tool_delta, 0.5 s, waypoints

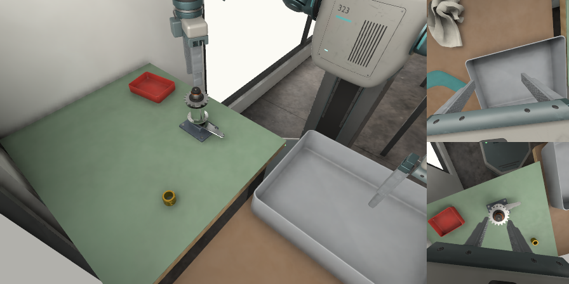R -56 400 598, 0 100 1, 34 0 -94, 52. L 358 437 179, 0 100 0, -67 0 74, 128. Base. Camera 1459, 0 75 66, 100 1 0

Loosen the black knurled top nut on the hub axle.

R502503528499500635500 L500500500500500500500 B500500500
